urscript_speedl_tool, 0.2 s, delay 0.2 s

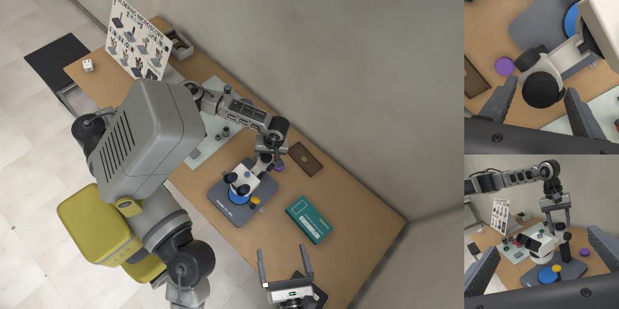R 191 810 98, -13 7 99, 99 1 12, 110. L 194 957 453, 0 100 1, -100 0 8, 60. Base. Camera 1170, 6 90 43, 100 -7 0

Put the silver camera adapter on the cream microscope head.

speedl(in_tool([0.000, 0.000, 0.000, 0.00, 0.00, 0.00]), a=5) # right
rq_move(0) # right
speedl(in_tool([0.000, 0.000, -0.025, 0.00, 0.00, 0.00]), a=5) # left
rq_move(117) # left
set_base([0.000, 0.000, 0.00])
